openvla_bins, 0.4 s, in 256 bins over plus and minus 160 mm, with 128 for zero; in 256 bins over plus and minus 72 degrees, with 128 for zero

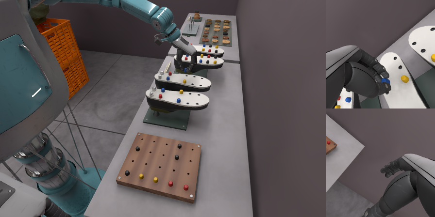R -194 190 308, 1 73 68, 94 22 -26, 96, tips 15 -12 123, 21 106 124, 4 106 125. L 99 -178 815, 1 73 68, -98 -11 14, 7, tips 15 -36 124, 24 -59 126, 6 -59 125. Base. Camera 586, -1 -73 -68

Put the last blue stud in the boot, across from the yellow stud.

128 128 128 128 128 128 255 128 128 128 128 128 128 128 128 128 135 126 149 127 123 124 0 128 128 128 128 128 128 128 128 128 128 128 128
